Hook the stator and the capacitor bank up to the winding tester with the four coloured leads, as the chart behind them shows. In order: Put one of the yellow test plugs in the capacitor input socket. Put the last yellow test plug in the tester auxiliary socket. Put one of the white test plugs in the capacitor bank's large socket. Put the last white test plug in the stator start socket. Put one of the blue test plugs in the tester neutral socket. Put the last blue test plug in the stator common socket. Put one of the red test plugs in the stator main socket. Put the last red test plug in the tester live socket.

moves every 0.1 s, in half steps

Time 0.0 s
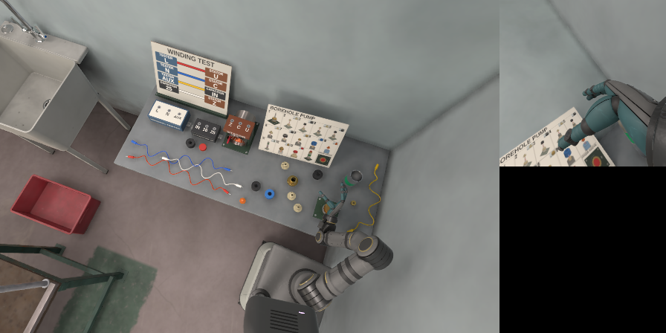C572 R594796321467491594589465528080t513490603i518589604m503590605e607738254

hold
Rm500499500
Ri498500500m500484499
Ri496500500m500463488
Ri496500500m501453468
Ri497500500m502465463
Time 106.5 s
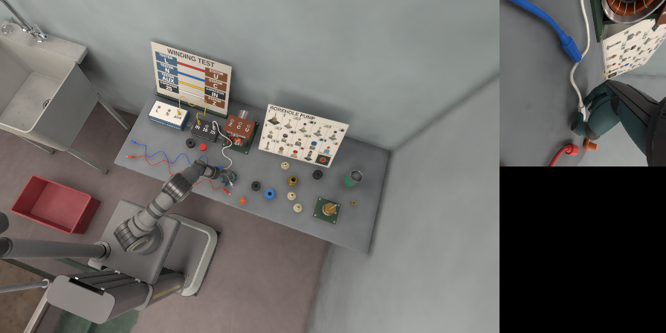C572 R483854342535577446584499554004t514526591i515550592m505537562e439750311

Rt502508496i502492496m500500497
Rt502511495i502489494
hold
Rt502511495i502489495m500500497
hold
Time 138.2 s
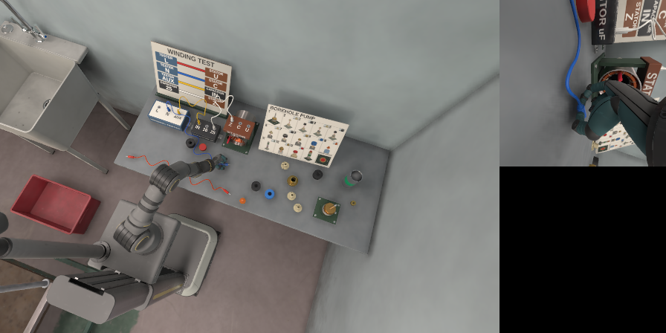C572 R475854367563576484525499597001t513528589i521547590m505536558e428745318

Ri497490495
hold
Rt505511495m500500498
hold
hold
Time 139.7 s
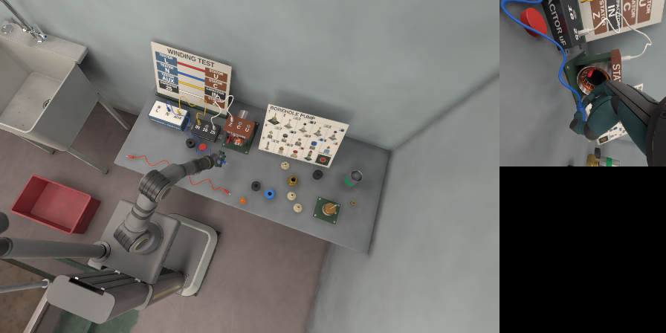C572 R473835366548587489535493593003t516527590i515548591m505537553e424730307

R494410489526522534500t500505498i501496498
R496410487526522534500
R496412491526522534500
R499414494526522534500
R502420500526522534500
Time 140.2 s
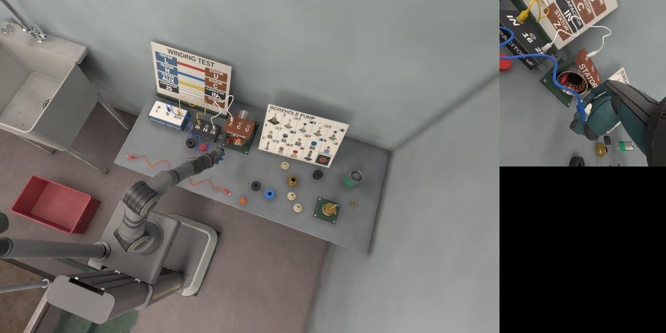C572 R471817364526597500552486584003t516527590i516548591m505537552e418719294

R508426510526522534500
R514434521526520534500
R520440534526520534500
R528448544526520534500
R532452555526522534500
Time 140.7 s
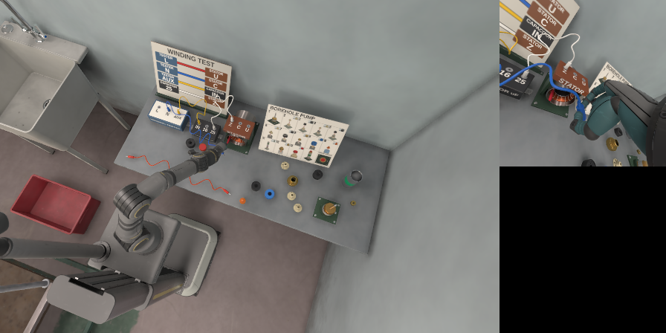C572 R474804369503599517567485573003t516527590i516548591m505537552e413717293

R537458562526522534500
R538460566526522534500t500506498i501495497
R540466567526522534500t500507497i501494496e520528545
R540470567527522532500t500508497i501492496
R542476567527522532500t501510496i502491495
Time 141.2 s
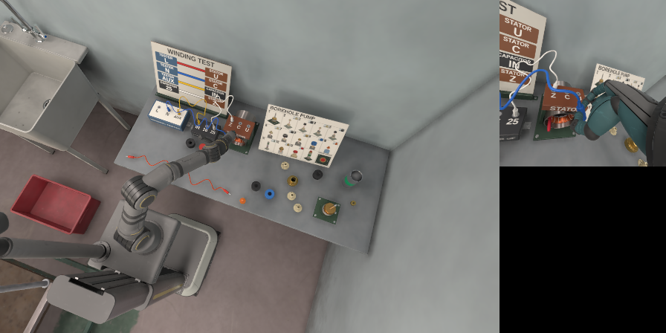C572 R481796383484592536581491559003t515527590i516548591m505537552e416721301

R542484567527520532500t501511495
R544492568527522532500t501512494i501489493
R546500568526522534500
R546508568526522534500t503512495i499488493
R546514568526522534500
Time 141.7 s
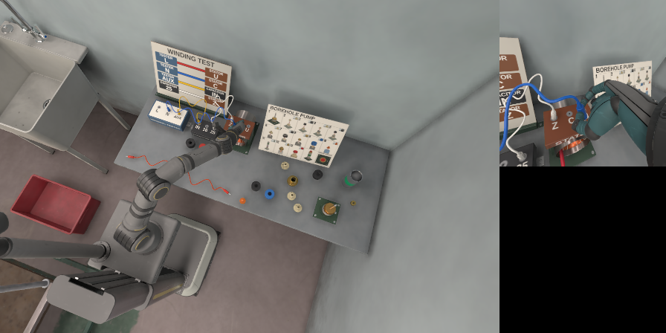C572 R489794397471579555589502545002t514528590i517548592m505537552e424732310

R546518568527522532500
R546520568527522532500
R543528563525520529500
R538536554524518525500
R526542536515512517500
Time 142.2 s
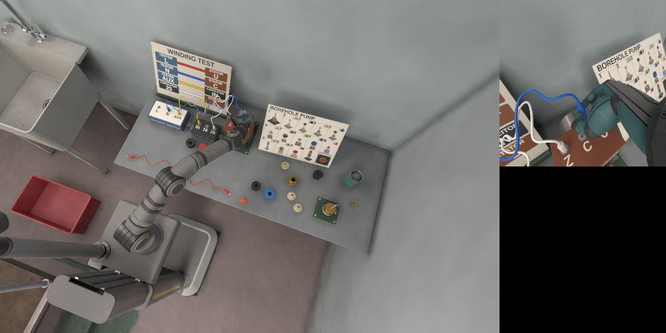C572 R498798411465560572593515533002t515528590i515547592m505537552e433750317

R513542519
R503530507t502510496i503490494
Rt501506497i501493496
Rt501505498i501494497
hold
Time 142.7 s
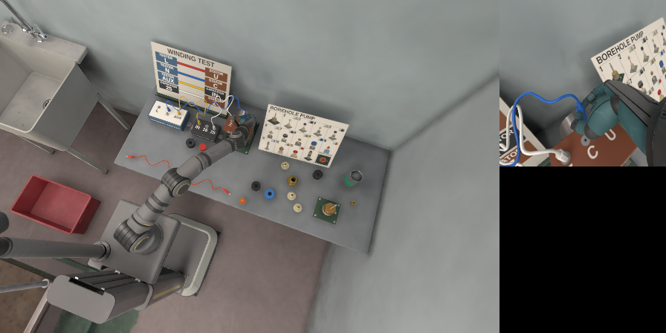C572 R500804414465556575593518531003t515527590i515548592m505537552e435756318

hold
hold
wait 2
R500500498502500498500
R498502498505500497500
R494506497507498493500
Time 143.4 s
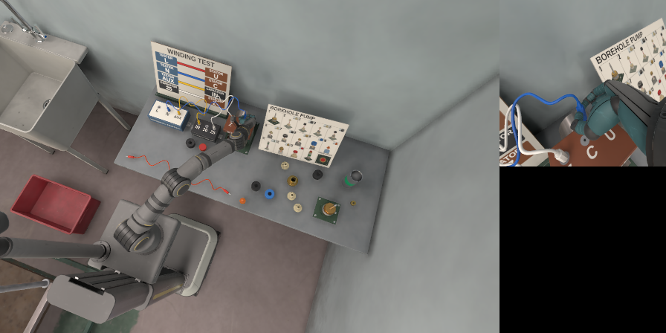C572 R500804413465556576594516531003t515527590i515548592m505537552e436755317

R487510495512496488500
R481516492515494485500
R478522490518494481500
R475520491518494479500e535492458
R477518492516494483500
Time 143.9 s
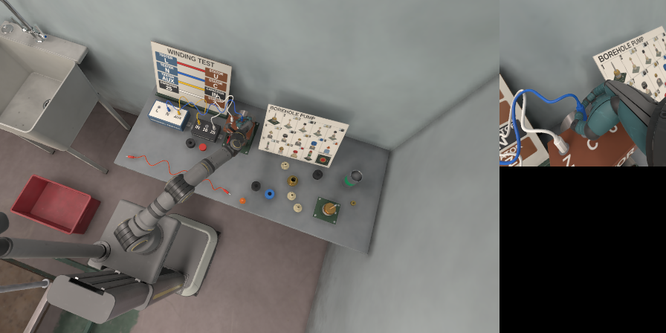C572 R496807412469550581594502535003t515527590i515548592m505537552e440752311

R483512495513496486500
R491508496508496491500
hold
hold
hold
hold
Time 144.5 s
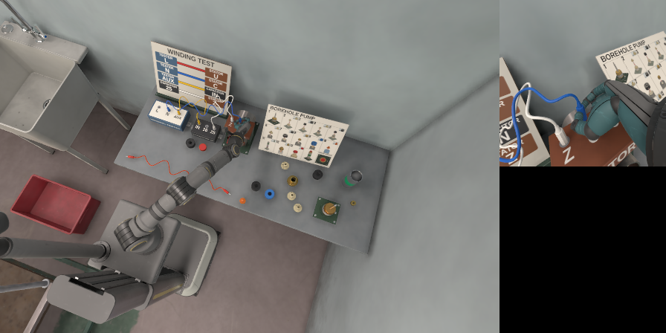C572 R494809412470548582593495537003t515527590i515548592m505537552e442752308

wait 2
R500502500498500502500
R502508500494502501500
R500512500
R500514500496500501500
R500514500
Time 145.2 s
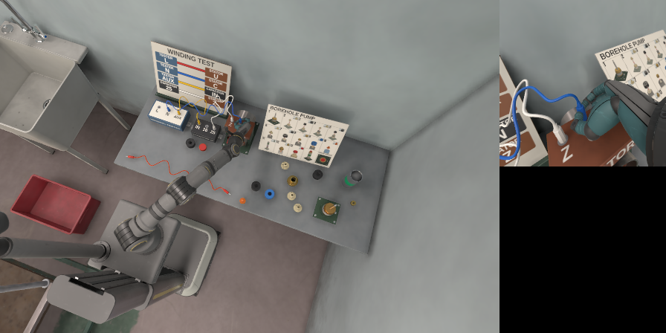C572 R494811412470550581593497537003t515527590i515548592m505537552e442753309

R500512500
R500508500
hold
hold
Rt500507497i502492495
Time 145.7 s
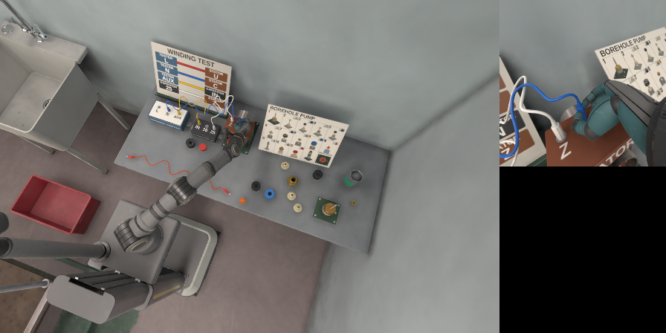C572 R494812412469551581593497537003t515527590i515548592m505537552e442754309

Rt500508497i502491495
Rt500510496i502490493
Rt500511496i501489493
Rt501512495i502488492
Rt501513494i501488492
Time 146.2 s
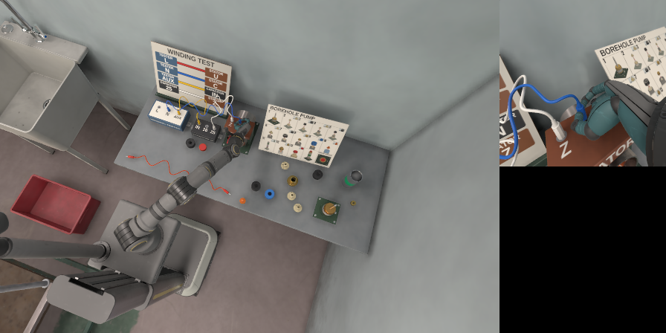C572 R494812412469551581593497537002t515527591i516547591m505537552e442754309

hold
hold
hold
R500508500
R500516498t502515492i503485490
R498522498t502516492
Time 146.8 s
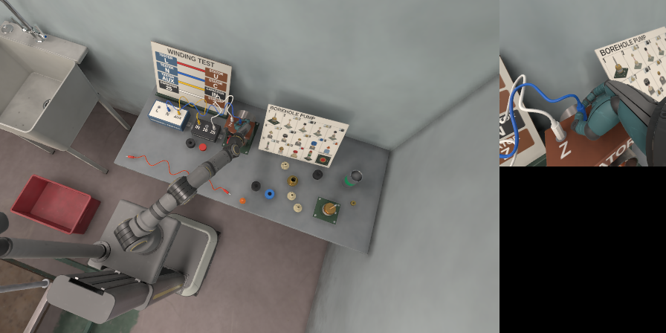C572 R494813412469551581593497537002t515527590i515547592m505537552e442754309

R498524498
R496528499i503485489
R496530499
hold
hold
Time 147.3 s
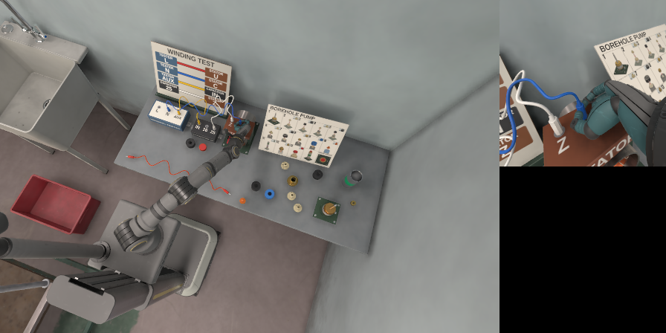C572 R494815412469550581593497537002t517528590i516548592m505537552e443756310

R498520498
R498520498
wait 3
R500508498
R502496498
R504494499
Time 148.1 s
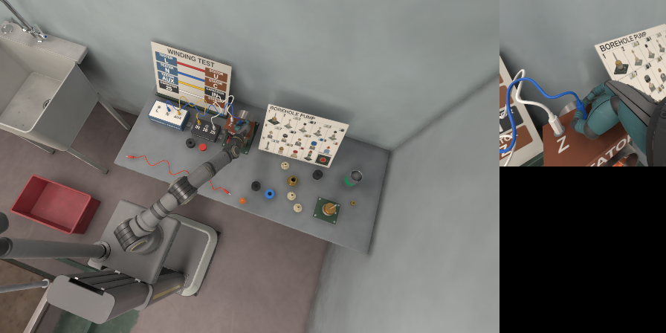C572 R494815412469551581593497537001t517529590i516548592m505537552e443756310

R502492498
hold
hold
R502496498
hold
R502496498t501515491i503484490
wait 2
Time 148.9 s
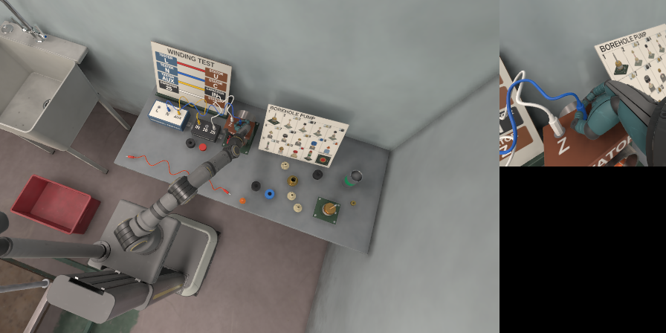C572 R494815412469551581593497537001t516528590i516548592m505537552e443755310

R502498498t500508496i501492495
Rt500501500i499500500
R502500498t500499500i500501500
R500500498t500499500i500502500
R504498489t500499499i500502499
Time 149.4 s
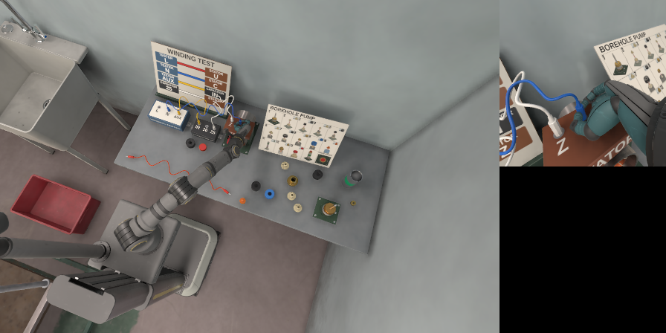C572 R494815412469551581593497537005t516526591i515550592m505537552e443755310

R508494477t500498499i500503499
R516488460t499492500i499509500m500499504
R520486451t499494501i499508500m500499506
R520486451t499497501i499505500m500499507
R516488460t499501500m500500505
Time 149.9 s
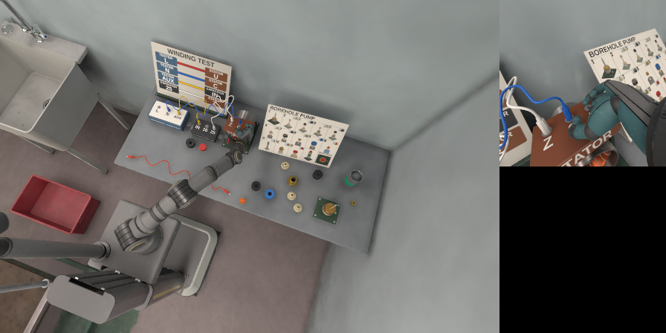C572 R498813403469551581593497537014t515520591i514558592m505536559e444751306

R509492475m500500504
hold
hold
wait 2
R499490496496500497500
R496480491491500492500
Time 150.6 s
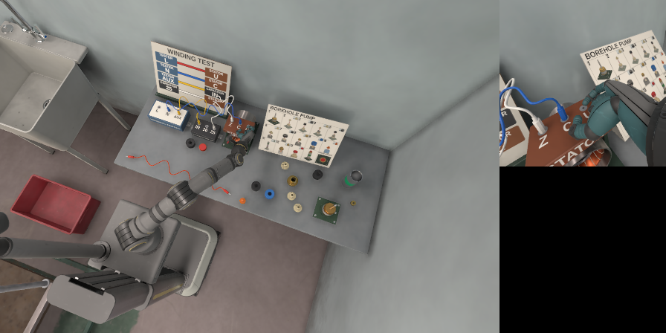C572 R498812401469551580593497537013t514521591i514558592m505536562e444749304

R493466482483498484500
R489460473476496479500
R487462463468494474500
R484470454465494471500
R484480448463494470500
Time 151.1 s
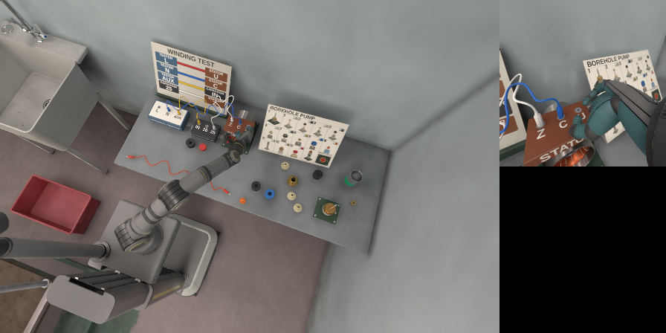C572 R497805395476568570591490540013t514521591i514558592m505536562e438738302

R482488446463494470500
R482496444463492472500
R483502442463492472500
R481506441463492472500
R481508441463494472500
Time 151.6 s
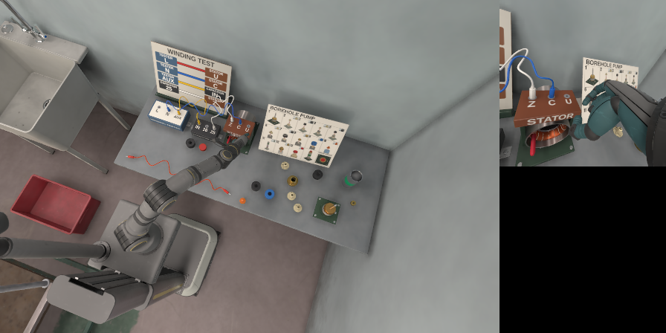C572 R493805383489587548586484548013t514521591i514558592m505536562e430728299

R481512441461494472500
R481516441461492472500
R481520441461492472500
R481524441460492474500
R481528441460492474500
